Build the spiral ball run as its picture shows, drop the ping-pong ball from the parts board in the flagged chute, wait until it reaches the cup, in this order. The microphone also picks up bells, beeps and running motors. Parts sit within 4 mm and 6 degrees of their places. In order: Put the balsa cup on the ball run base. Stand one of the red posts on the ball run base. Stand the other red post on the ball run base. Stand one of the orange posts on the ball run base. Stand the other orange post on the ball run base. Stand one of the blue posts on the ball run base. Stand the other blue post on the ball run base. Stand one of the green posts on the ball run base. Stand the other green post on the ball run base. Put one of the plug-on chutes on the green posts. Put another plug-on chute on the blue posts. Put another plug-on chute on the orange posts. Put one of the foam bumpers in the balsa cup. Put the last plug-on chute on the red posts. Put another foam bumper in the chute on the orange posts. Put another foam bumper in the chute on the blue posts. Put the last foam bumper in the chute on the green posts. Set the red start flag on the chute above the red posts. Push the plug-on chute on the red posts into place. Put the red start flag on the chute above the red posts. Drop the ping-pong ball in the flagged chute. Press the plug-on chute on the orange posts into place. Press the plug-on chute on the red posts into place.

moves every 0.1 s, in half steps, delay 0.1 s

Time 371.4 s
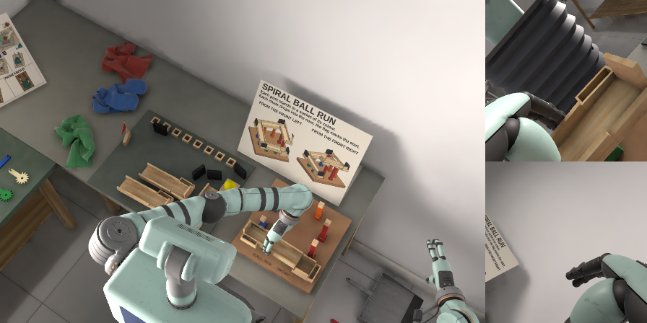C561 R624840369501582558501442582081t513490603i518589604m503590605e586853276 L528921412494600496556506582052t512491604i517425607m503427605e481856413

Lt500490500i500501500m501509499
L496496499t500497500i500501500m500503500
Lt500501500i500499500m500499500
L496494499t500501500i500498500m500499500e503490503
Lt500502500i500498500m500498500e503488503
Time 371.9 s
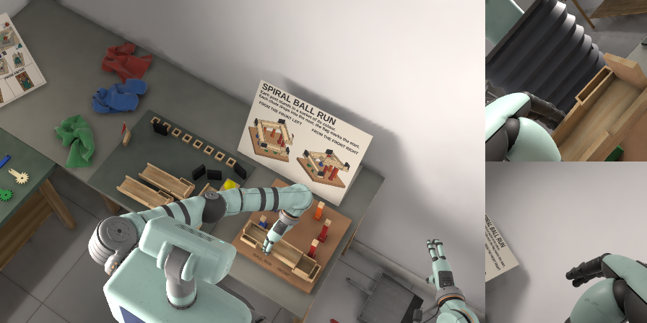C561 R624840369501582558502442582081t513490603i518589604m503590605e586853276 L528921412494600496556506582054t512492604i517424607m503426606e481855414

L496492499t500502500i500498500m500498500
L494486498t500507500i500496499m500493500
L489462503t500510500i500493498
L475438508i500492498e460478560
L445440519e432478579
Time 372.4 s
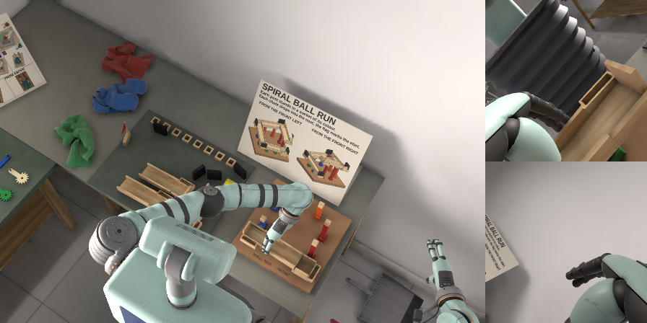C561 R624840369501582558502442582081t513490603i518589604m503590605e586853276 L527915413495600497556506582069t512500605i517418606m503419606e475853422

L417452532498498499500
L402468536498498499500i500501500
L397482539500498500500i500503500
L399490540500498500500i500504500
L399492540i500503500e406486537
